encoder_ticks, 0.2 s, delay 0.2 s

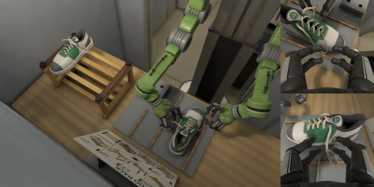R joints 2 -15 72 36 79 -112 37, 507 -41 80, 1 68 -74, 100 -2 0, 53, tips 19 -38 147, 18 31 147, -18 24 147, -18 -25 147. L joints 5 -52 84 70 71 -115 60, 407 89 100, 14 -53 -83, -93 -36 8, 20, tips 18 18 131, 18 -18 131, -18 -18 131, -18 18 131. Torso joints 749. Base. Camera 880 50 1024, -39 -30 -87, -55 84 -4
2069,1873,2867,2454,2951,769,2474,53,19,-38,147,18,31,147,-18,24,147,-18,-25,147,2104,1454,2999,2840,2860,737,2729,20,18,18,131,18,-18,131,-18,-18,131,-18,18,131,749,0,0,2048

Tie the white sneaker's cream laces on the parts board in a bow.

2065,1873,2877,2436,2952,779,2468,53,19,-37,146,18,31,147,-18,25,147,-18,-25,147,2108,1404,2974,2894,2823,828,2848,20,18,18,131,18,-18,130,-18,-18,131,-18,18,131,745,0,0,2048
